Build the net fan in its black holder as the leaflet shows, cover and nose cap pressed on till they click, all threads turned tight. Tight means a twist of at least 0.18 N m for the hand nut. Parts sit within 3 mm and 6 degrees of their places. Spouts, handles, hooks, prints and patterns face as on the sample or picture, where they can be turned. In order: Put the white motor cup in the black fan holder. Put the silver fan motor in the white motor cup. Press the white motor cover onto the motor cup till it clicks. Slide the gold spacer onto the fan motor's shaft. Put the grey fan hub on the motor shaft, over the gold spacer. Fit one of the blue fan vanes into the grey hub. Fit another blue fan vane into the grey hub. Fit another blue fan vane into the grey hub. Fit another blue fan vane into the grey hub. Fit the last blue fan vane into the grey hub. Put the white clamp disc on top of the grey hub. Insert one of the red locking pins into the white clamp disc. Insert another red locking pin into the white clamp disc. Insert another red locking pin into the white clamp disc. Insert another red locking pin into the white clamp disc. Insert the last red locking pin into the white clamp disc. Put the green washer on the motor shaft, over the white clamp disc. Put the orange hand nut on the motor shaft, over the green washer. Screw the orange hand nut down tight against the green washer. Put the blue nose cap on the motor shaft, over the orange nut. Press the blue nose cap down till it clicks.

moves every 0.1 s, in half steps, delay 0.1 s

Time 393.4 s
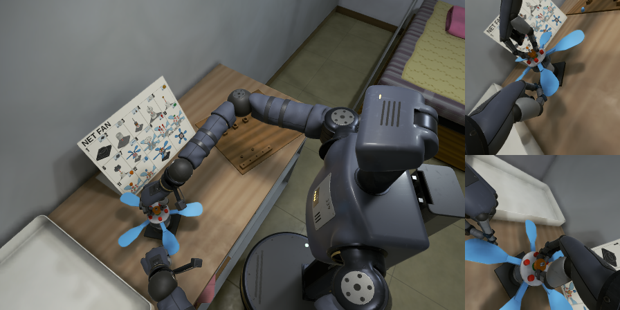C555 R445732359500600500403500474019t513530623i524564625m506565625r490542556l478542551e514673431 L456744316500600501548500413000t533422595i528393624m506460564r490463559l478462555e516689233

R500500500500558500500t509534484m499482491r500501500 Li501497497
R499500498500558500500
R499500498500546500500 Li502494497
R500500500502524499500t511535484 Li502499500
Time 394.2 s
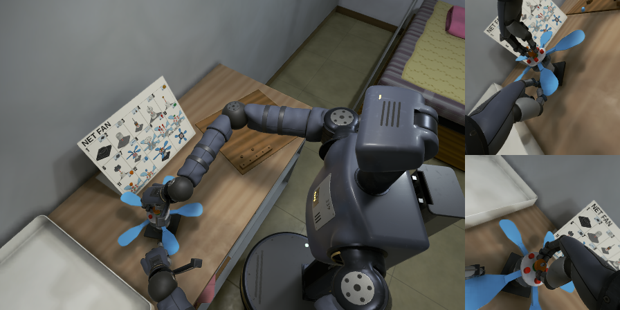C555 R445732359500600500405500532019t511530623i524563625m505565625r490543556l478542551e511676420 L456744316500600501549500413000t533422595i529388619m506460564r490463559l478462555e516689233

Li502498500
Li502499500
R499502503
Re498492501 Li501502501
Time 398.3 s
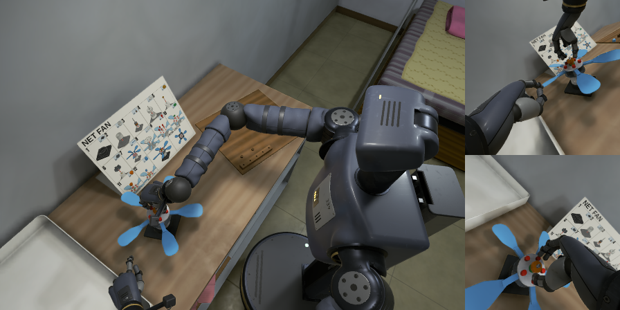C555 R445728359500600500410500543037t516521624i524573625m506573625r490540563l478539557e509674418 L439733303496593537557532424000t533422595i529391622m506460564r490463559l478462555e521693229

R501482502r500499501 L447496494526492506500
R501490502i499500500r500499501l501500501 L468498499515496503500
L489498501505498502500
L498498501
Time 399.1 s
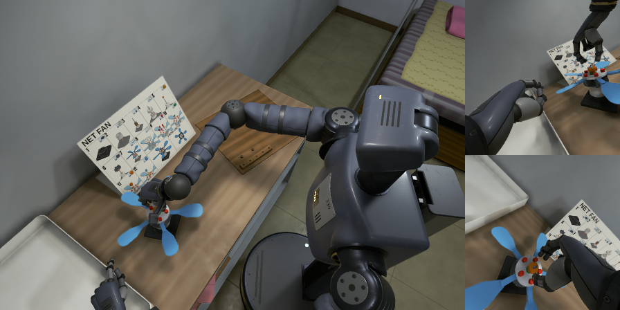C555 R445724359500600500409500542037t516521624i523573625m506573625r490540566l479539560e509672418 L426732302490582556560550438000t533422595i529391622m506460564r490463559l478462555e519700237

R514478531t500510498i500495499m500495498r500500499l500500499e510484536
R525484555t499502500i500497500m500497500r499500500l499500500e520486558
R534500572t500507499i500496499m500496499l500500499e530494573
R541514589t501518495i499491498m500491497r500501498l500500498
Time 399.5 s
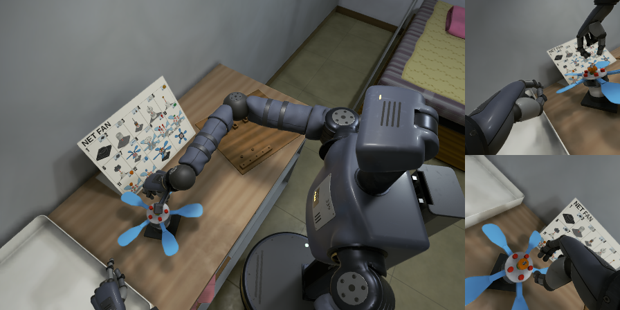C555 R449721367500600500409500543029t515525623i523570625m506569625r490540565l478539559e511670425 L426732302490582556560550438000t533422595i529391622m506460564r490463559l478462555e519700237

R545520596t500501500i500499500m500499500r500500501l501500500
R546526598t499492502i501503501m500504502
R546528598t499488503
R546532598l500500501e572504579
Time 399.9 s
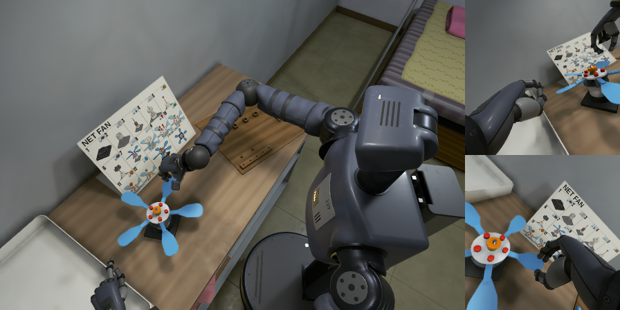C555 R458726387500600500409500542026t515527623i524568625m506568625r490540566l479539559e522672443 L426732302490582556560550438000t533422595i529391622m506460564r490463559l478462555e519700237

R546532598e576498575
R545532596500498500500e580496568
R547532595e583496562
R546532598
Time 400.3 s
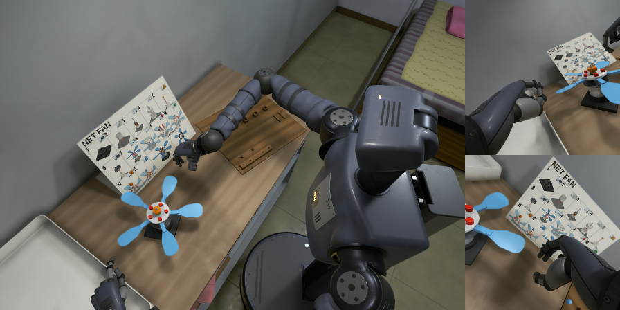C555 R466732405500600500409500542030t515524624i524569625m506570625r490540566l479539560e538672459 L426732302490582556560550438000t533422595i529391622m506460564r490463559l478462555e519700237

R546532598
R545532596
R545532596
R545534596
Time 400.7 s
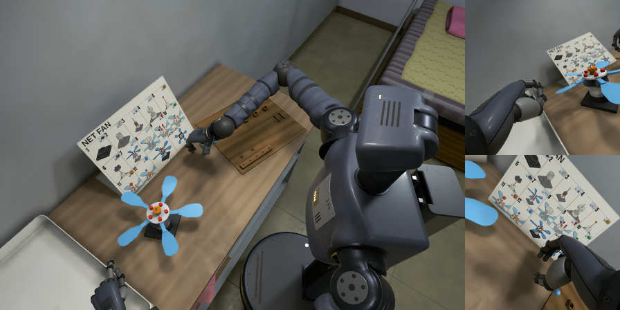C555 R477739429500600500409500542030t515524624i524569625m506570625r490540566l479539560e557671470 L426732302490582556560550438000t533422595i529391622m506460564r490463559l478462555e519700237

R545536596
R544540595
R541542589
R535542574
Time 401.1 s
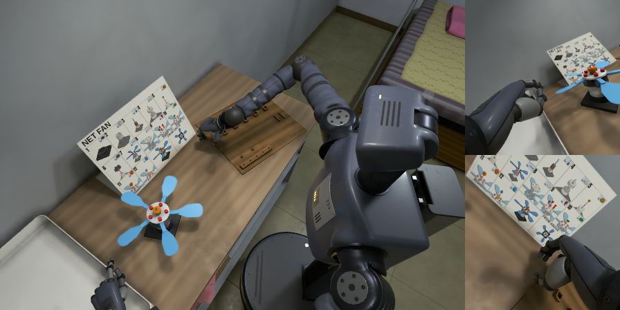C555 R485746447500600500409500542031t515524624i524569625m506570625r490540566l479539560e573669475 L426732302490582556560550438000t533422595i529391622m506460564r490463559l478462555e519700237

R528540560
R519538540
R510532522
R504518507
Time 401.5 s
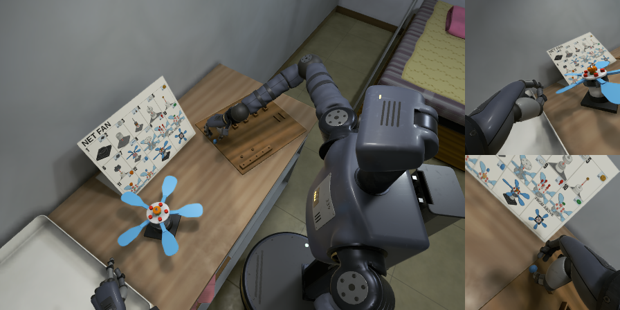C555 R492755460500600500409500542031t515524624i524569625m506570625r490540566l479539560e580668476 L426732302490582556560550438000t533422595i529391622m506460564r490463559l478462555e519700237

R501506502499500498500
hold
R500498500500500500500
R500500500
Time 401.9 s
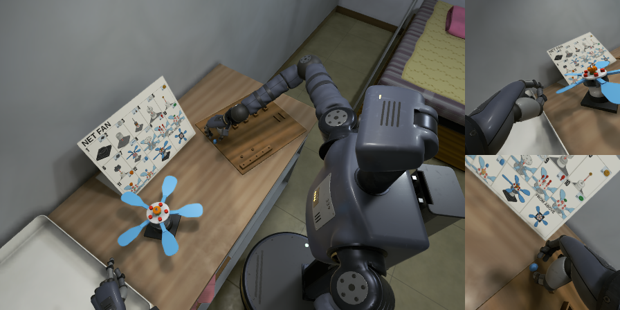C555 R492757461500600500409501541031t515524624i524569625m506570625r490540566l479539560e580669476 L426732302490582556560550438000t533422595i529391622m506460564r490463559l478462555e519700237

hold
R500502500
R500514500
R499528498
R499532498e483506498
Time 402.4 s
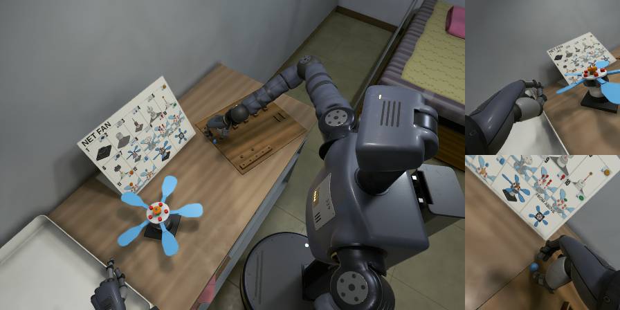C555 R492758461500600500409500541031t515524624i524569625m506570625r490540566l479539560e579669476 L426732302490582556560550438000t533422595i529391622m506460564r490463559l478462555e519700237

R502528499
R500514500
hold
hold
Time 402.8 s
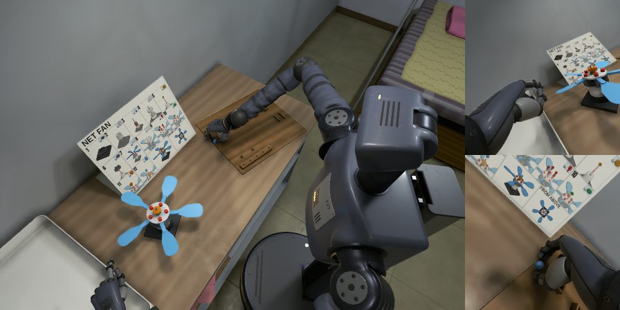C555 R492764461500600500409500542030t515524624i524569625m506569625r490540566l479539560e577670475 L426732302490582556560550438000t533422595i529391622m506460564r490463559l478462555e519700237

R500500500
Rt500503500i500497500m500496500
Rt500504500i500496500m500495500
Rt500504500i500496500m500495500
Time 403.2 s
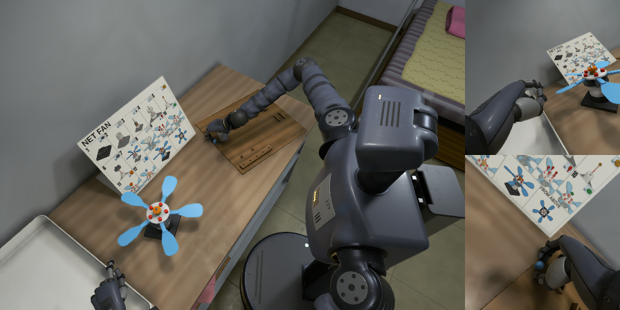C555 R492764461500600500409500542027t515525624i524568625m506568625r490540566l479539560e577670475 L426732302490582556560550438000t533422595i529391622m506460564r490463559l478462555e519700237

Rt500504500i500496500m500495500
Ri500496500m500495500
Rt500503500i500496500m500495500
Rt500503500i500496500m500494499
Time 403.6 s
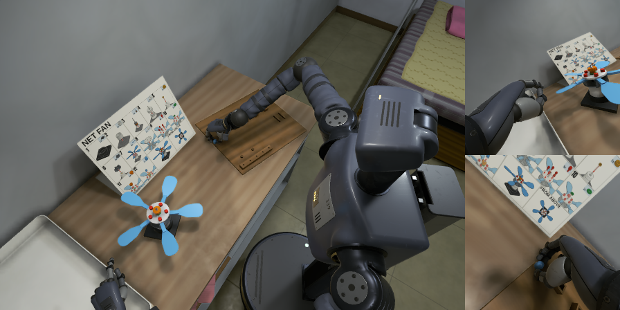C555 R492764461500600500409500541017t515530624i524562625m506561626r490540566l479539560e577670475 L426732302490582556560550438000t533422595i529391622m506460564r490463559l478462555e519700237

Rt500503500i500496500m500494500
Rt500499500i500495500m500495500
Rt500501500i499500500m500499500
Rt501507498i499499499m500499498r500500499l500500499
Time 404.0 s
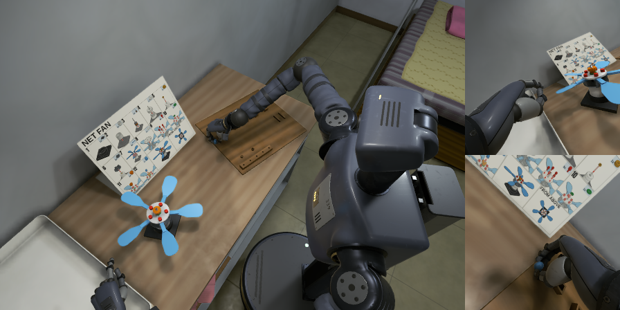C555 R492764461500600500409500541013t515529625i524558626m506556626r490540566l479539560e577670475 L426732302490582556560550438000t533422595i529391622m506460564r490463559l478462555e519700237

Rt501513497i499498499m500497498r500500497l501500497
Rt501513496i499496498m500496497
Rt501511497i499494498m500494497r500500497l501501497
Rr500500497
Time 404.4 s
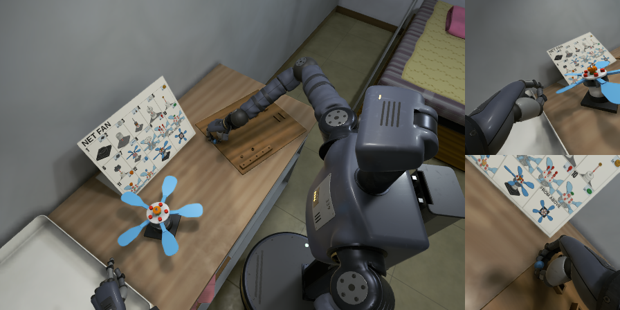C555 R492764461500600500409500542011t515533624i524560625m506557625r490540564l479539557e577670475 L426732302490582556560550438000t533422595i529391622m506460564r490463559l478462555e519700237

Rt500510497r500500497l500500498
Rm499494498r500500497l500500498
R500498500
R499486498t500508498i499495499m499495498r500501497l500501498
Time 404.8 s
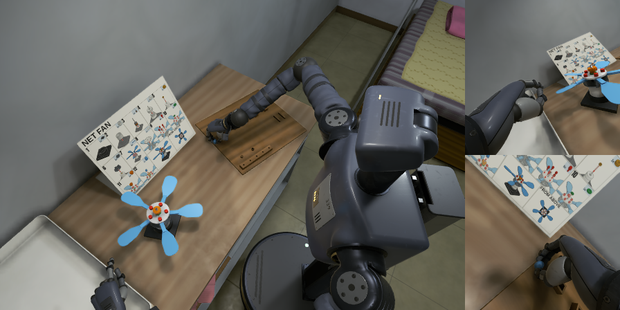C555 R492764461500600500409500542011t515533624i524559625m507557625r490540561l479540555e577670475 L426732302490582556560550438000t533422595i529391622m506460564r490463559l478462555e519700237

R497470495500498500500l500501498
R491458480500494500500t500507498i499496499m500496498r500501498l500501498
R482454462500488500500r500501498
R473454442500478500500l500501499
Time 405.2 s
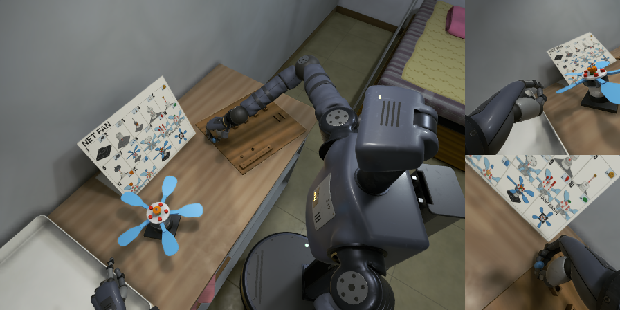C555 R491758458500600500408500539011t515532624i524559626m506557625r490541557l478541552e578669476 L426732302490582556560550438000t533422595i529391622m506460564r490463559l478462555e519700237

R466454428500470500500r500502499
R463456422500466500500m500497499
R461458419500466500500
R462462416500464500500
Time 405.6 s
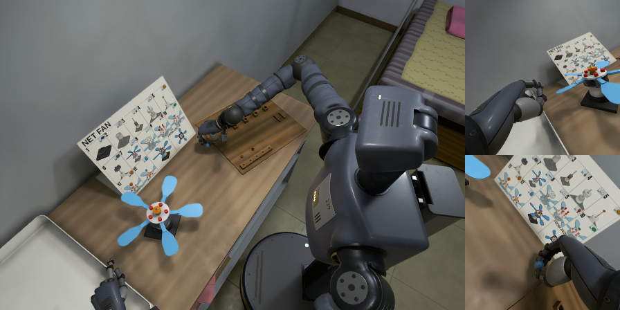C555 R483748443500600500402500518011t515532624i524559626m506557625r490543556l478542551e574669475 L426732302490582556560550438000t533422595i529391622m506460564r490463559l478462555e519700237

R462464416500464500500t501506499r500500501l501499501e451496490
R462464416498464501500e448492487
R460466417498464501500
R461468419500464500500
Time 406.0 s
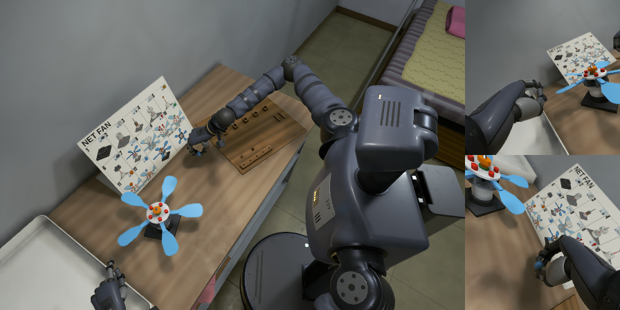C555 R476741427500600500400500495011t515532624i524559626m506556625r490543557l479541552e564668473 L426732302490582556560550438000t533422595i529391622m506460564r490463559l478462555e519700237

R462466416500464500500
R462466416500464500500
R462466416500466500500
R462466416500466500500
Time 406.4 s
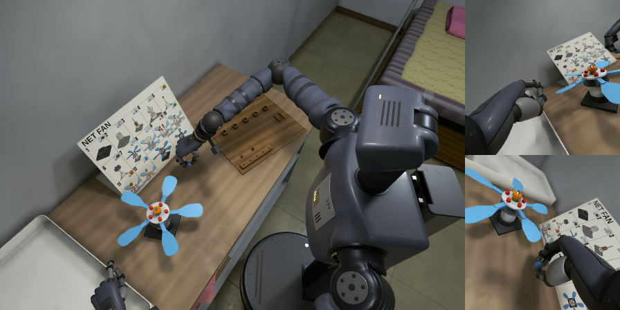C555 R468734409500600500405500468011t515532624i524559626m506556625r490543557l479541552e551668468 L426732302490582556560550438000t533422595i529391622m506460564r490463559l478462555e519700237

R462466416498464501500e433484459
R460468417498464501500e436484457
R460468417500464500500
R461468414500464500500
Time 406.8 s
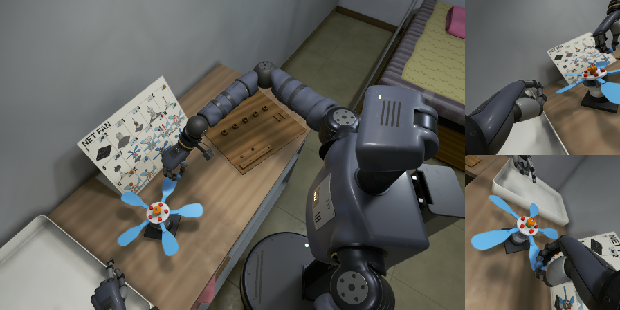C555 R460727391500600500417500445011t515532624i524559626m506556625r490543557l479541552e537665459 L426732302490582556560550438000t533422595i529391622m506460564r490463559l478462555e519700237

R461470414500464500500
R461474414500468500500
R461480414500472500500
R466492423498478501500
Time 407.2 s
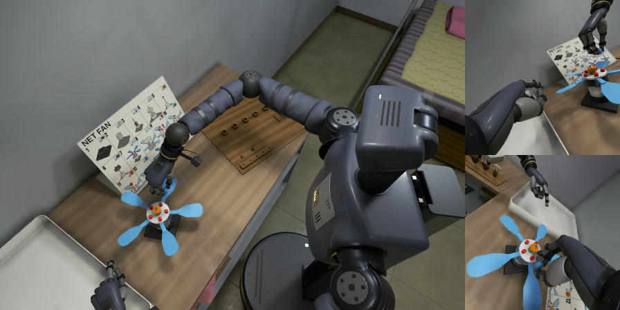C555 R450721371501600500435501424011t515532624i524559626m506556625r490543557l479541552e523665446 L426732302490582556560550438000t533422595i529391622m506460564r490463559l478462555e519700237

R471504438499488503500e464502445
R483520464501496502500
R492524486
R499520498
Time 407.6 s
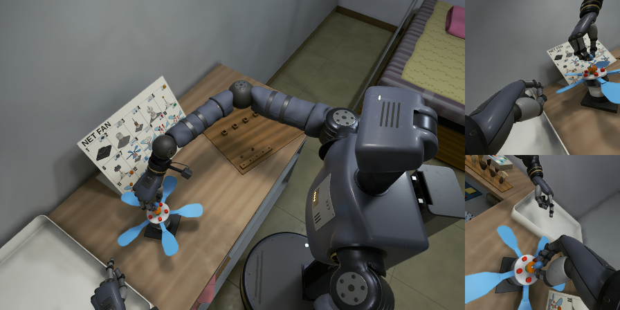C555 R445722359500600501442501419011t515532624i524559626m506556625r490543557l479541552e515666434 L426732302490582556560550438000t533422595i529391622m506460564r490463559l478462555e519700237

R501508502498500501500
hold
hold
hold
R495502503489500492500
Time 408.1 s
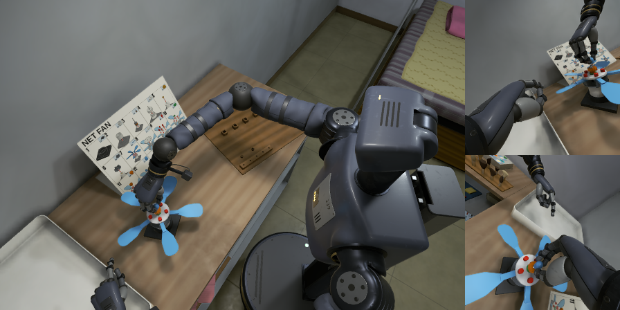C555 R445724359500600500442500419011t515532624i524559626m506556625r490543557l479541552e515668434 L426732302490582556560550438000t533422595i529391622m506460564r490463559l478462555e519700237

R491506505478500485500
R495510503482500487500
R498508501
R500506500
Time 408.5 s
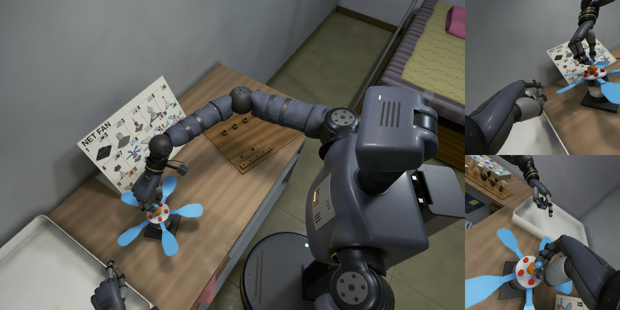C555 R444725360507599490442496419011t515532624i524559626m506556625r490543557l479541552e516672433 L426732302490582556560550438000t533422595i529391622m506460564r490463559l478462555e519700237

R502506499
R502506499
R500506500t500507498m500499500
hold
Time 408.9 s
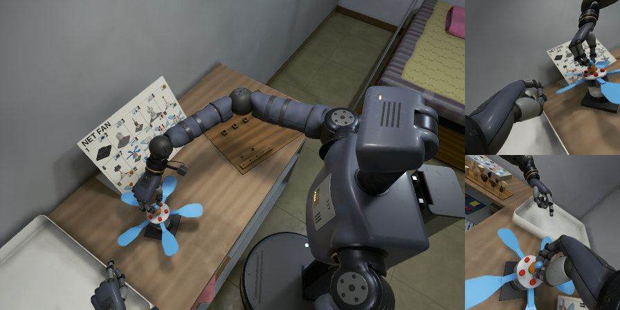C555 R444727359508599489442496419011t515532624i524559626m506556625r490543557l479541552e516673433 L426732302490582556560550438000t533422595i529391622m506460564r490463559l478462555e519700237

R500502500
hold
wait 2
Rt500505499i500497499m500498499
Rt500502500i500499500m500499500
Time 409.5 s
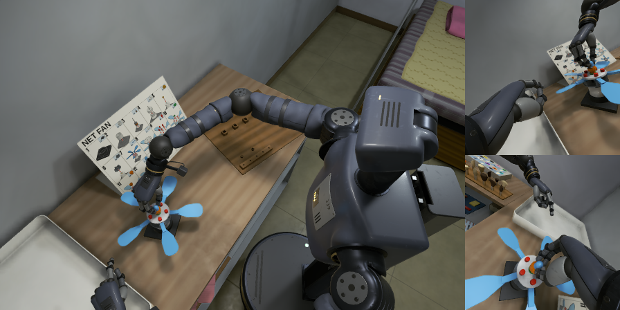C555 R444727359508599489442496419011t514532624i524560626m506557626r490543557l479541552e516673433 L426732302490582556560550438000t533422595i529391622m506460564r490463559l478462555e519700237

Rt500499500i500501500m500501500
Rt500498500i500502500m500502500
Rt500497500i500503500m500504500
Rt500496500i500504500m500505500
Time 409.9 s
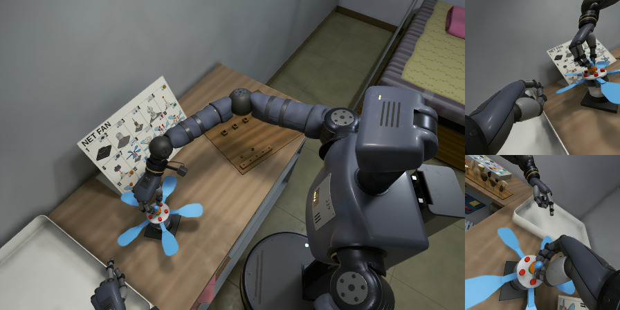C555 R444727359508599489442496419014t514531625i524561626m506558626r490543557l479541552e516673433 L426732302490582556560550438000t533422595i529391622m506460564r490463559l478462555e519700237

Rt500493500i500508500m500511500r500499502l500499503
Rt501495500r500497504
Rr500498506
Ri500501500m500501500l500500502
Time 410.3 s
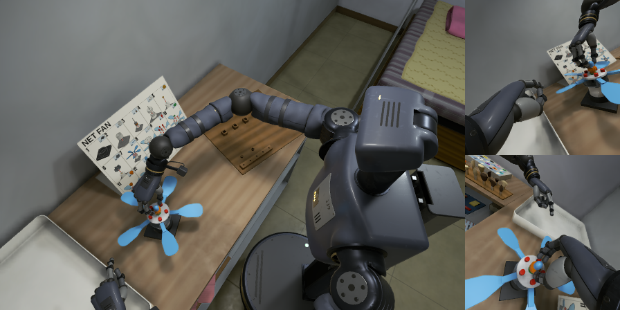C555 R444727359508599489442496419029t514524625i524569626m506568626r490541559l478540554e516673433 L426732302490582556560550438000t533422595i529391622m506460564r490463559l478462555e519700237

Rr500501503
Rr500500502l500500502
Rr500500502
R500498500l500500502
R500494500
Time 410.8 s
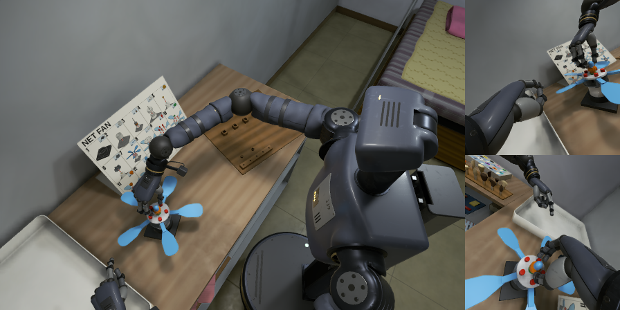C555 R444727359508599489442496419031t515524625i524570626m506569626r490540565l478540557e516673433 L426732302490582556560550438000t533422595i529391622m506460564r490463559l478462555e519700237

R500484500l501499502
R502472499
R500462500
R501460502
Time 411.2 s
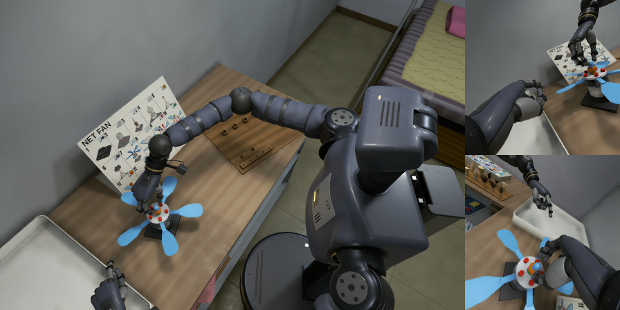C555 R444724359508599489442496419031t515524625i524570626m506569626r490540566l479539559e516672433 L426732302490582556560550438000t533422595i529391622m506460564r490463559l478462555e519700237

R501474502
hold
hold
hold
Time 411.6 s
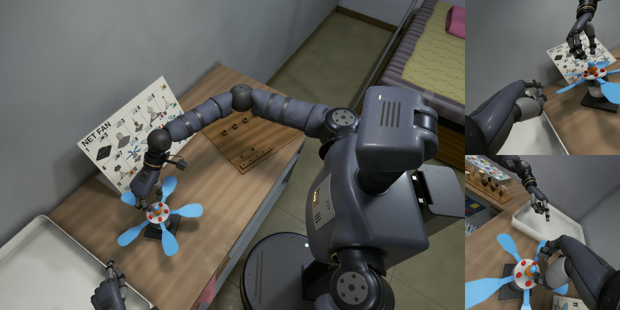C555 R444719360508599489442496419031t515524625i524570626m506569626r490540566l479539560e515669434 L426732302490582556560550438000t533422595i529391622m506460564r490463559l478462555e519700237

Rt504502500i500504500m500501500
Rt527514498i501522500m500512503r500499505l500500501
Rt547534486i502546492m500534503r498509535l500500514
Rt546552469i502562475m499563490r494551554l493521540
Rt520559457i501546475m498561480r493595530l483564536
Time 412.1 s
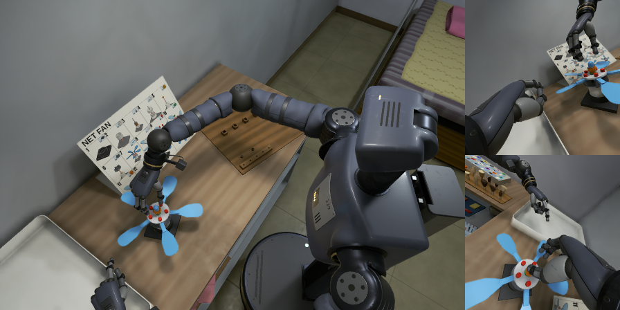C555 R444719360508599489442496419037t544537622i525594625m506585629r490539578l479538564e515669434 L426732302490582556560550438000t533422595i529391622m506460564r490463559l478462555e519700237

Rt494548463i500521484m498544475r495587498l479577511
Rt487527479i500508492l488559485
Rt491508496i499500501m500506495l497523485
Rt498493506i494478517m499480514r500494504l501504496
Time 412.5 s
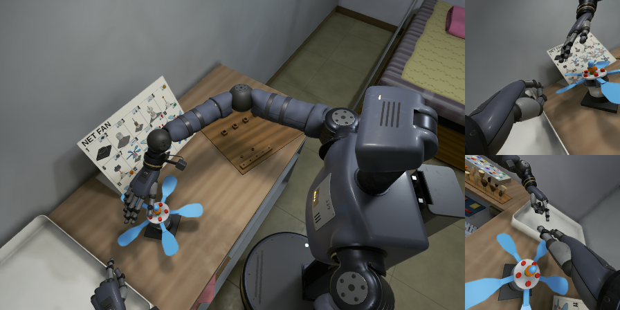C555 R444719360508599489442496419029t562601575i526640601m504650605r483636606l459615593e515669434 L426732302490582556560550438000t533422595i529391622m506460564r490463559l478462555e519700237

Rt494479512i490445529m499432520r502454517l502481512
Rt483466511i493422520m501402487r505413496l511439510
Rt471458501i498432505m503422457r506418457l516424481
Rt471463494i501461496m503465457r505455451l513446458
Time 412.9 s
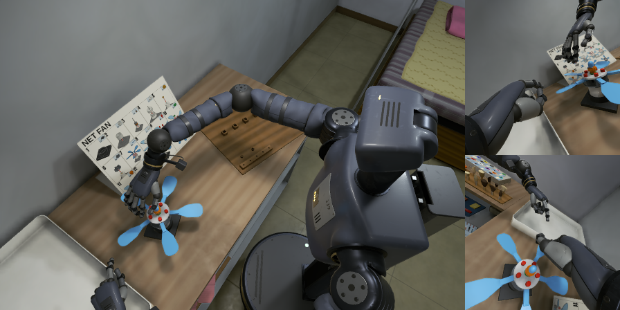C555 R444719360508599489442496419000t555588586i518603625m503600626r484606619l462606598e515669434 L426732302490582556560550438000t533422595i529391622m506460564r490463559l478462555e519700237

Rt481477493m501493479r502490471
Rt491492495m500498493
Rt492494495i499505502m500500495r500500494l501500495
R500502500496502505500t494495496i498507502
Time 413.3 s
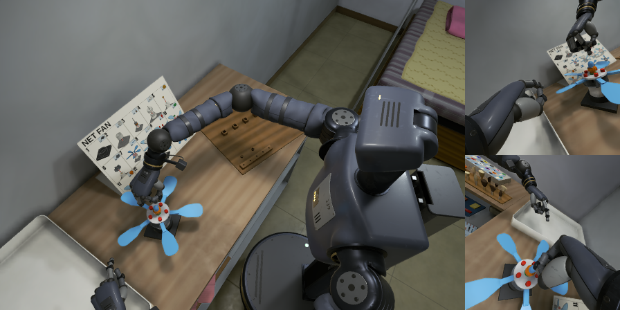C555 R444719360508599489442496419000t530550586i519540621m506543578r490540571l477538562e515669434 L426732302490582556560550438000t533422595i529391622m506460564r490463559l478462555e519700237

R503506501488504511500t494494495
R505510504482508517500t495494496i497508503e527520538
R506510506478508519500t495495495i497509503e530524539
R506508506479508520500t495494495i496510504
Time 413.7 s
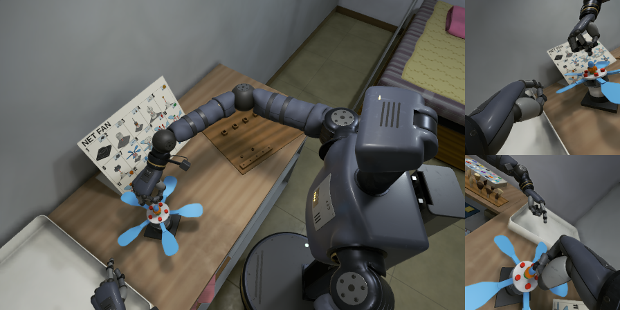C555 R444720359500598482440485421000t530548586i519538621m506544575r490540566l478538559e519672438 L426732302490582556560550438000t533422595i529391622m506460564r490463559l478462555e519700237

R505510504479508520500
R505508502483506516500t496496497
R503504501t499498497i498504501
Rt498500498
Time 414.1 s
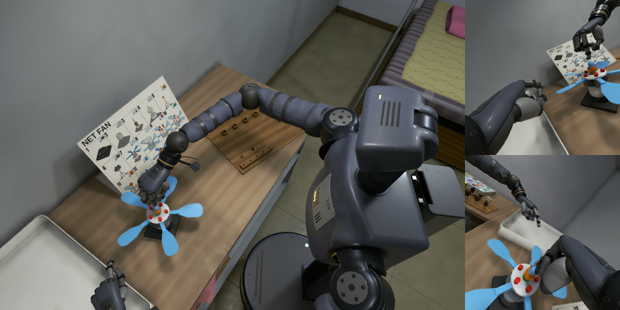C555 R445721360487594469439468428000t526542582i517547624m506544574r490540566l478538559e525678445 L426732302490582556560550438000t533422595i529391622m506460564r490463559l478462555e519700237

hold
Rt498501499i499502501
Rt498501499
Rt498501499i499501500
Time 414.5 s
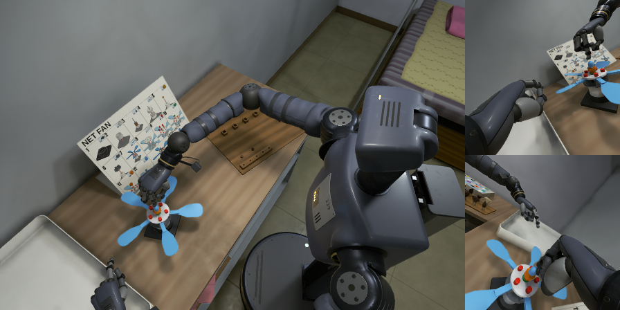C555 R445721360485593468439465429000t524542581i517548624m506544574r490540566l478538559e525678445 L426732302490582556560550438000t533422595i529391622m506460564r490463559l478462555e519700237

hold
Rt499501499i500499500
R500502500i500498500
R500506500i500499500
